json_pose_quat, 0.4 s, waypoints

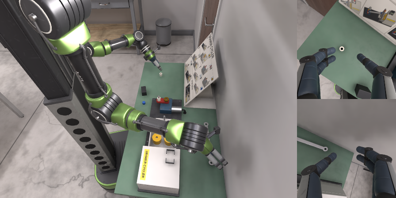R 482 -455 196, 54 -32 -78, 12 -88 45, 48, tips 0 -33 145, 12 32 147, -12 32 147. L 404 258 106, 44 5 -90, 20 -98 5, 52, tips 0 35 145, 12 -35 146, -12 -34 146. Base. Camera 224 -687 901, 6 64 -76, 98 -18 -8
{"right": {"position": [0.482, -0.455, 0.196], "rotation": [0.206, 0.934, 0.123, 0.263], "gripper": 0.048, "thumb": [0.000, -0.033, 0.145], "index": [0.012, 0.032, 0.147], "middle": [-0.012, 0.032, 0.147]}, "left": {"position": [0.404, 0.258, 0.106], "rotation": [0.000, 0.969, 0.106, 0.225], "gripper": 0.052, "thumb": [0.000, 0.035, 0.145], "index": [0.012, -0.035, 0.146], "middle": [-0.012, -0.034, 0.146]}, "base": [0.000, 0.000, 0.000]}

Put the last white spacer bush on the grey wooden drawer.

{"right": {"position": [0.482, -0.455, 0.195], "gripper": 0.049, "index": [0.012, 0.033, 0.147]}, "left": {"position": [0.406, 0.269, 0.060], "rotation": [-0.005, 0.965, 0.123, 0.232], "gripper": 0.053, "middle": [-0.012, -0.035, 0.146]}}
